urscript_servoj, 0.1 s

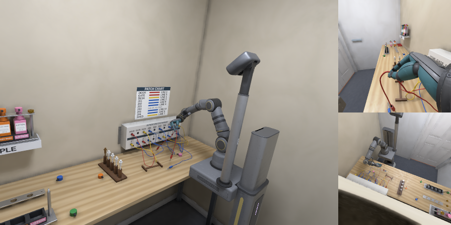R joints 3 27 -7 95 -120 -96 108, 409 117 287, -63 45 -63, 48 87 14, 0, tips 13 36 105, 14 43 105, 5 38 52. Torso joints 579. Base. Camera -492 1087 777, 69 -68 -26, -68 -73 11
servoj([0.0509, 0.4691, -0.1203, 1.6663, -2.0998, -1.6705, 1.8821])
rq_move(255)
set_thumb([0.013, 0.036, 0.105])
set_index([0.014, 0.043, 0.105])
set_middle([0.005, 0.038, 0.052])
set_torso([0.579])
set_base([0.000, 0.000, 0.0000])

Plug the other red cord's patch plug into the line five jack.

servoj([0.0110, 0.3975, -0.1291, 1.5416, -2.1575, -1.7162, 2.0590])
set_thumb([0.014, 0.052, 0.097])
set_index([0.017, 0.026, 0.098])
set_base([0.000, 0.000, 0.0001])
